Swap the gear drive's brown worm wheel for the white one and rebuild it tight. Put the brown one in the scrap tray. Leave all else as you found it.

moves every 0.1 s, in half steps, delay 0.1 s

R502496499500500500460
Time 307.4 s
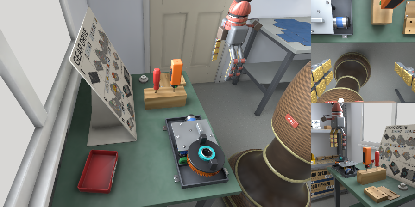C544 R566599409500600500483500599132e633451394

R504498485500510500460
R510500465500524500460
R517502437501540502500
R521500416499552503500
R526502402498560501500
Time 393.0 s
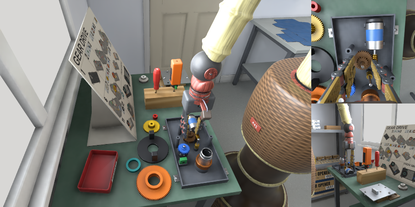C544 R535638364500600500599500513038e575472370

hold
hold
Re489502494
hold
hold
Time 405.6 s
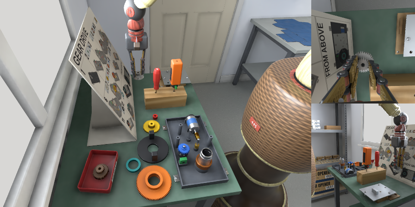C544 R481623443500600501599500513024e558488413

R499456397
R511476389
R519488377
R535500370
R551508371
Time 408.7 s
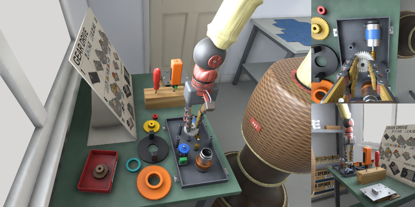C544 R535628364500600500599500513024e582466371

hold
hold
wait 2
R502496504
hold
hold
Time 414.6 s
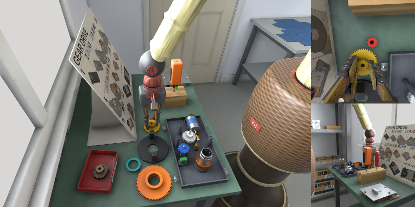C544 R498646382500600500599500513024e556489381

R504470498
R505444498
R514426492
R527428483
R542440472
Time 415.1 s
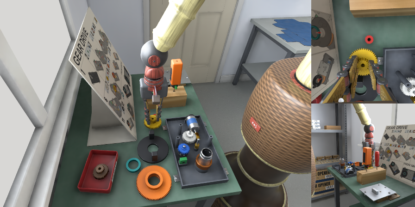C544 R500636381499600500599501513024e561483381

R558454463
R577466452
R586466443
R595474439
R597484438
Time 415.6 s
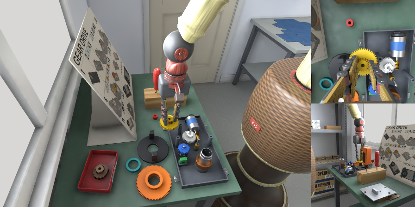C544 R517625369499600500599501513024e574470375

R594496442
R585502446
R570508457
R549510469
R528508485
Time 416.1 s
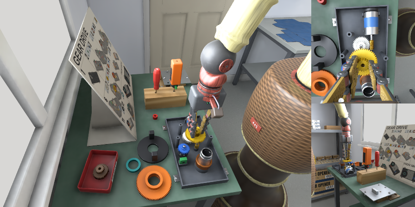C544 R538626355499600501599501513024e585464367

hold
hold
hold
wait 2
R501498502
R501500502
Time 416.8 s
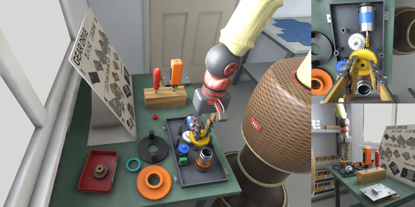C544 R540627354500600500599500513024e586464365

R501502502
R501506502
R501508502
R501508502
R501506502
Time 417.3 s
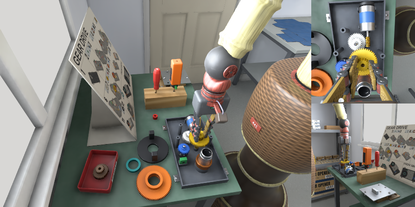C544 R540629354500600500599500513024e584465365

hold
hold
hold
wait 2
R502496505
hold
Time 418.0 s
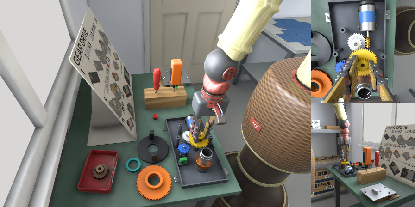C544 R540630354500600500599500513024e584466365

hold
hold
R503512501
R503528501
R503534501
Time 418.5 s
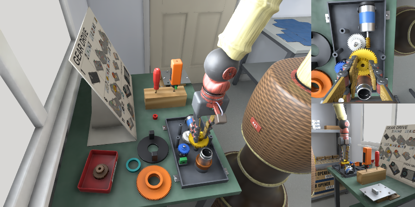C544 R540630354499600500599500513024e583466365

R501526502500500500510
Re477512497
hold
hold
R501496502
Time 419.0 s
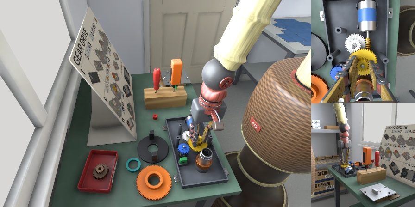C544 R540636354500600500599500513028e579470364

hold
hold
R499474503
R497452503
R490446507
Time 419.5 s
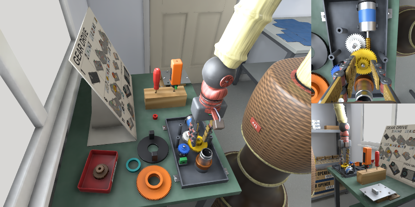C544 R540633354500600500599500513034e580469364

R483460512
R460472523
R439482535
R424492550
R418496562
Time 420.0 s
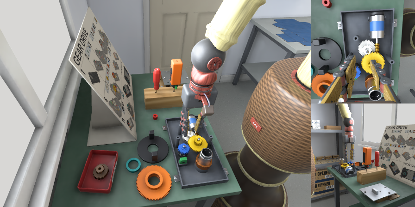C544 R530626359500600500599500513034e582465368

R421502572
R425510576
R434520583
R441528587
R450530587
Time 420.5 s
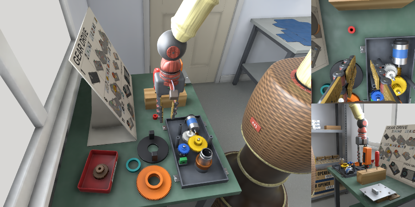C544 R511629378501600500599499513034e570472378

R461530584501500502500
R475528566
R486526546
R495514522
hold
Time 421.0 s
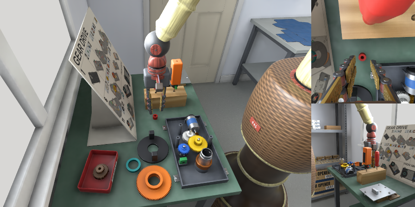C544 R502637395500600499599500513034e562481389

R501496497
hold
hold
hold
hold
R501496497
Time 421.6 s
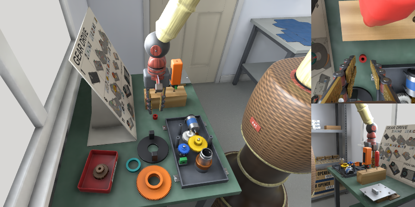C544 R502637395500600500599500513034e562482389

hold
hold
hold
R502512499
R502528499
R503538501
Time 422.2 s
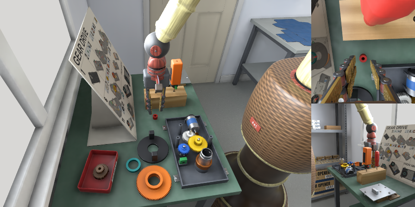C544 R502638395500600500599500513034e561482389

R500538500
R504532500
R504526498501500502476
R500512500
R502504499
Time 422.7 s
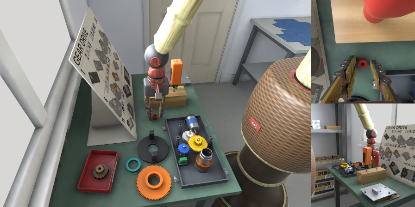C544 R502647395500600500599500513034e557489389

hold
hold
hold
hold
hold
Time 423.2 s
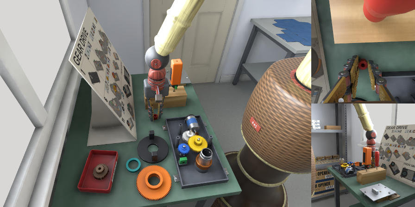C544 R502648395500600500599500513021e557490389

hold
hold
hold
R506476493
R508456483
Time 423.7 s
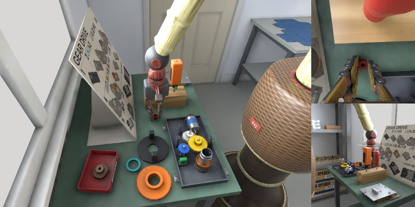C544 R502648395499600500599500513020e557490389

R517444461
R530446440499500498500
R543444425
R554444420
R568450423
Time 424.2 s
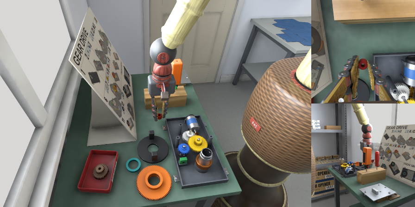C544 R507636384499600500599501513020e565479382

R578458431
R588472442
R590484452
R580498468
R560506481
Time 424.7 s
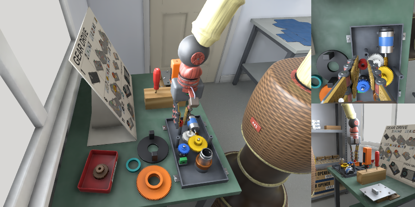C544 R527627367499600501599501513020e578467372

R532508492
hold
hold
R502496504
hold
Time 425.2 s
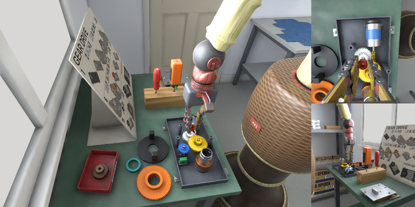C544 R535629364500600500599500513020e581466371

hold
hold
R502496504
hold
hold
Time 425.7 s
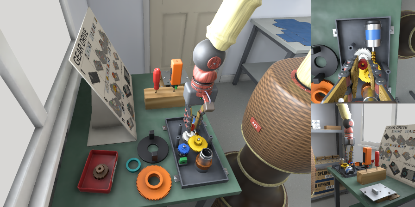C544 R535629364500600500599500513020e581466371

hold
R503498501
R502500499
R502504499
R502506499
R503506501
R501506502
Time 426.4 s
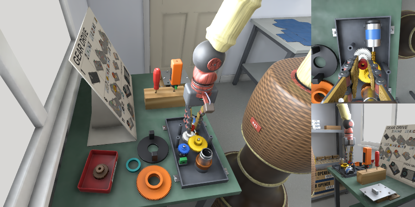C544 R535630364500600500599500513020e580467371

hold
R501500502
hold
hold
R503508503
R503518503
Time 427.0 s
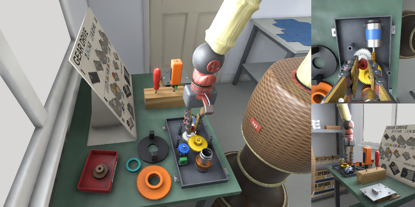C544 R535631364500600500599500513020e580468371

R501522502
R500516500500500500510
hold
hold
hold
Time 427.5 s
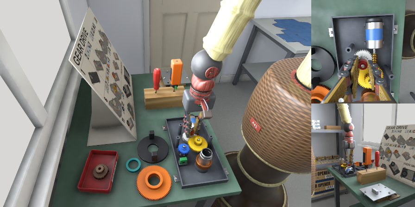C544 R535636364500600500599500513020e576471370

hold
hold
hold
hold
hold
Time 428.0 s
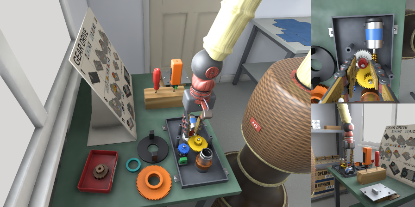C544 R535636364500600500599500513030e577471370

hold
R501474502
R500454500500500500538
R493448494
R489460485
R473472470
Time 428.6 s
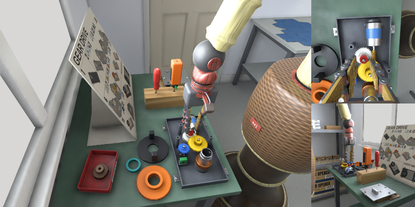C544 R534628363500600500599500513030e581466370

R459482453
R447488436
R440492426498500501500
R436494422
R436500422
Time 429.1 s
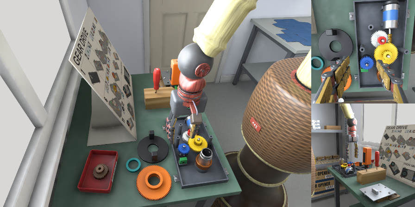C544 R521625348500600500599500513067e578468364

R436510424
R437520425
R442526430
R447526436
R461526454
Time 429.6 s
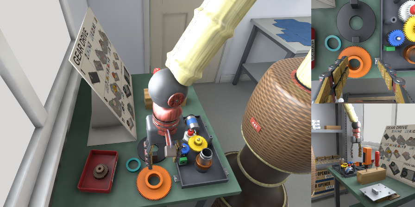C544 R505630329500600500599499513068e568478353

R475524470
R491514489
R497502499
hold
hold
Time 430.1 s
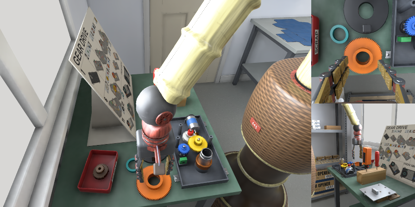C544 R500634323500600500599500513068e564485348

R501512502
R501528502
R502540504
R501538502
R502532504
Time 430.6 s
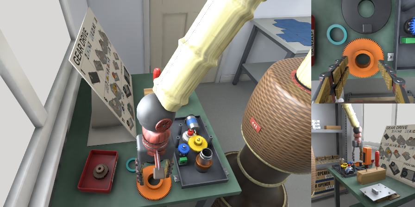C544 R500640323500600500599500513068e561488347

R501524502500500500478
R502514504
hold
R501496502
hold
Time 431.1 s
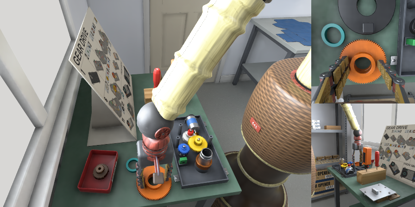C544 R500646323500600500599500513065e559493347

hold
hold
hold
hold
hold
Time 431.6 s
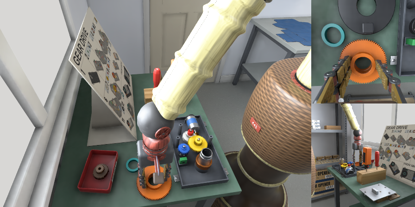C544 R500646323500600500599500513056e559493347

hold
R503472503
R506446504
R513424505
R529420511
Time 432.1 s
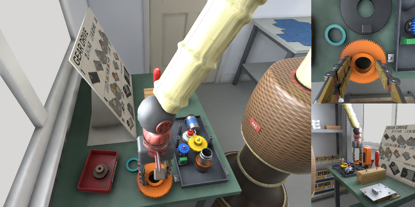C544 R501639323500600500599500513056e561489347

R547424516500500500500
R565434521
R578442526
R583444528
R586456529
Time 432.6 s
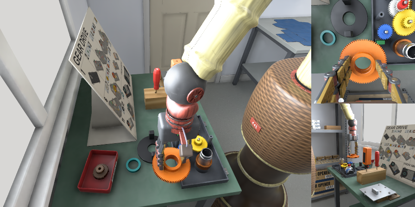C544 R515622328499600500599501513056e575472352

R586472529
R588492530
R588502530
R575508525
R555508519
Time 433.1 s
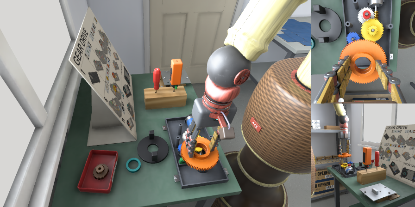C544 R537619335499600500599501513056e589462357

R529504511
hold
hold
hold
hold
